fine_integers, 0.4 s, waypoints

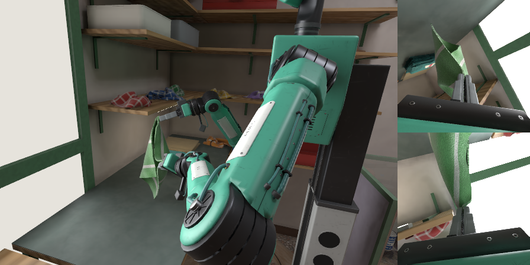R 539 37 1185, 88 30 -36, -25 95 18, 3. L 480 154 1032, 82 -46 -34, 56 57 60, 3. Base. Camera 141 830 1387, 28 -92 -28, -95 -30 5
53863,3716,118460,-1328,19521,3409,270,47986,15434,103218,10765,15849,1221,287,0,0,0

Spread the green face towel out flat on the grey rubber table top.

54002,2711,117736,563,19669,5456,330,48592,16413,104174,10890,15996,2563,334,1,-2,-3
